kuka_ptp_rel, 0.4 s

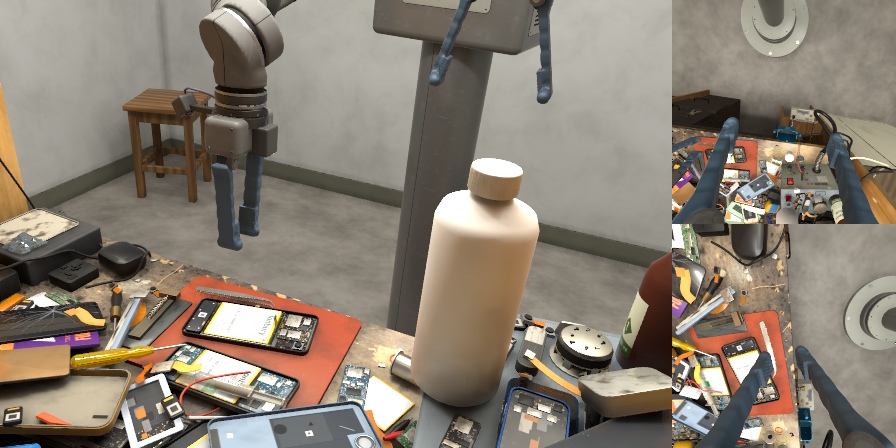R joints 72 2 -74 49 97 -103 -28, 671 -11 88, 7 2 -100, -97 -24 -8, 33. L joints 95 52 -81 119 -124 124 -146, 440 220 290, 0 0 -100, -15 99 0, 124. Camera 1162 446 455, -75 -47 -47, -55 83 6

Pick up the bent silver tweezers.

R: PTP_REL {A1 -0.93, A2 -8.19, A3 0.43, A4 -17.76, A5 -4.60, A6 8.92, A7 -13.44}
